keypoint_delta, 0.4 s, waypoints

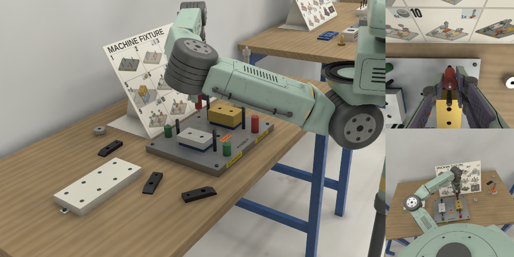R -12 485 1175, 0 100 0, 59 0 80, 21. Base. Camera 581, -3 45 89, 100 6 0

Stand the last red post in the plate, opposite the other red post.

R500508500503501504497501497 B500500500
